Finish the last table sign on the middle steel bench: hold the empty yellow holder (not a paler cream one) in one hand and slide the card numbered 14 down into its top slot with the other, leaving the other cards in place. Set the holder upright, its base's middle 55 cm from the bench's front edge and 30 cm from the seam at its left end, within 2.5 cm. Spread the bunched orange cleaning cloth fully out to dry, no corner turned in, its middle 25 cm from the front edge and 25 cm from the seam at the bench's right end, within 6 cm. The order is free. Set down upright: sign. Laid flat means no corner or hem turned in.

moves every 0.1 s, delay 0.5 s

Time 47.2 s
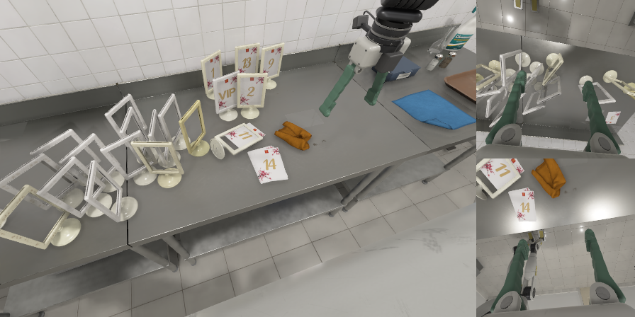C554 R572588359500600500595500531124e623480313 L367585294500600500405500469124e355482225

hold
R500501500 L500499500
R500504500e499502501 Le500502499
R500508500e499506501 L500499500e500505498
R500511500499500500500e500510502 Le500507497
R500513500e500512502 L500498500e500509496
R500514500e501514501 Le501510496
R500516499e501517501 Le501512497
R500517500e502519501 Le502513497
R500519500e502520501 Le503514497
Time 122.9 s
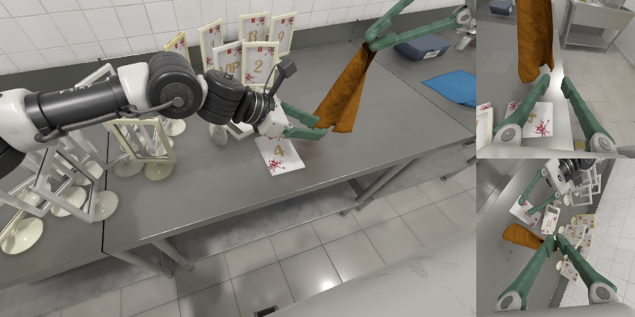C554 R563545356432571521435430529003e660518288 L550587341587547516518500402026e413545295

L516509503
L515508502
L509504501
hold
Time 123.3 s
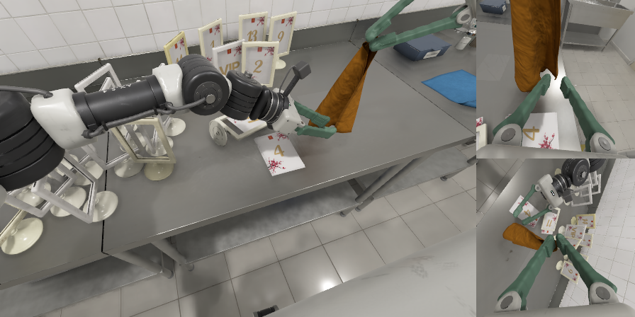C554 R563545356432571521435430529003e660518288 L559592346587547512514500401023e425546296

hold
L500500500500500500477
hold
hold
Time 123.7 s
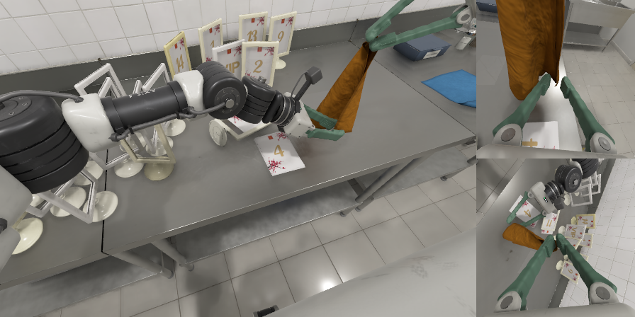C554 R563545356432571521435430529003e660518288 L566596347587547512514500401023e433548296

hold
hold
hold
hold
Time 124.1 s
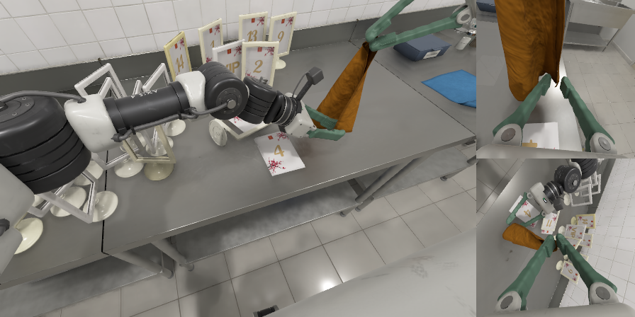C554 R563545356432571521435430529003e660518288 L566596347587547513514500401016e434548297

hold
hold
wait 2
R516502493490509505500 L500486494500498499500
R532505486480518511500 L501473489501495498500
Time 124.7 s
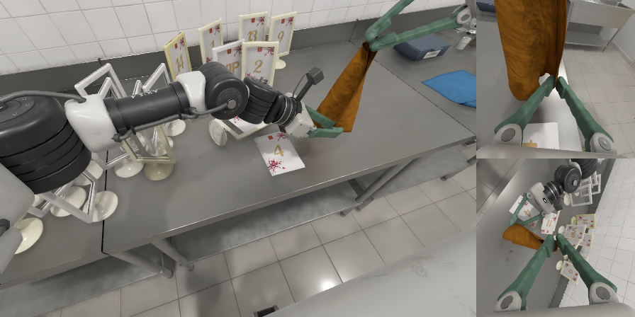C554 R563545356432571521435429529003e660518288 L566596347587547513514500401002e434548296

R539505482477522514500 L502468486501494499500e486495500
R537505483477521513500 L503469486500494499500e490495500
R528505487482516510500 L501476490500495499500e493494500
R518504492487511506500 L500484493500497499500e495494500
R514503494490508505500e503509488 L500487494500498499500
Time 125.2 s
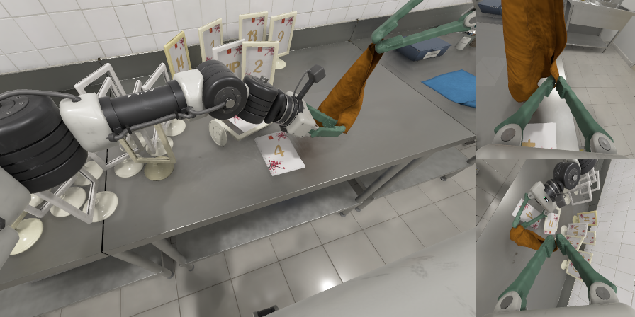C554 R568545354431569520442430541003e662521286 L566592345587546515517500401002e433548296

R515502494491507505500e504505487 L500487494500498499500
R517504493490508504500e504502483 L501485493500497499500
R519505492488508505500e504501481 L502481489500495498500
R521506490487509507500e505504480 L501476486501494498500
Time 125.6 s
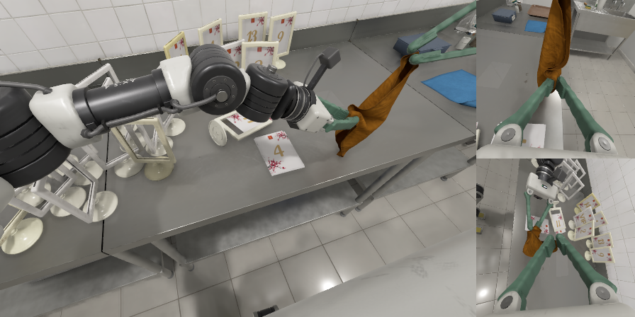C554 R580547348425562521468437571003e665538277 L566581340587545522524500403002e428545297

R523506489486509507500e503503477 L501477484501493499500
R525507489486509507500e504498475 L502478483501493498500
R525509489486509507500e504498476 L503482482500493498500
R525508489486509508500e503498476 L502485482501493498500
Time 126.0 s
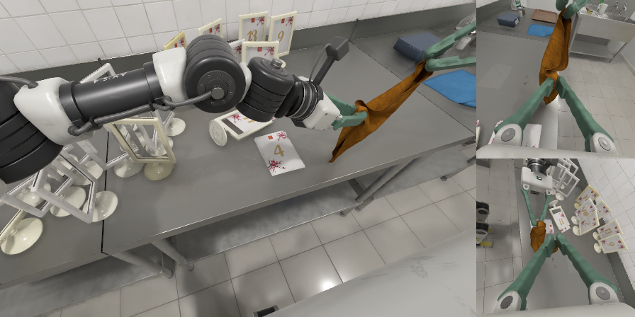C554 R588549345422560521484449584003e667541271 L567574337586543526529500404002e427543297

R525507490485509508500e503493478 L502487482501493498500
R525508490485509507500e502490478 L502488481501493498500
R524508489486509507500e502490478 L502489480501492498500
R523507489487509507500e501489478 L502490481501492498500
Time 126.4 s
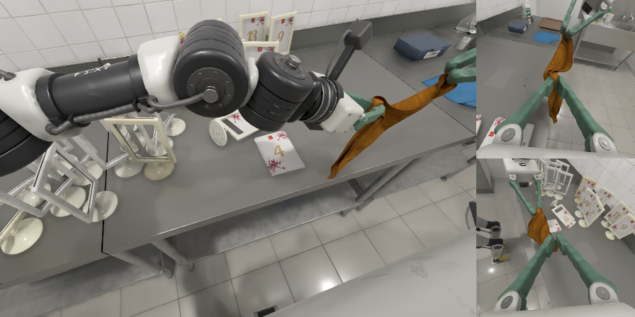C554 R599552340419555520501467594003e669542261 L567564330584541535539500408002e426540297

R514504494492505505500e502490487 L501493488
R505503498
hold
R500500502500500499500
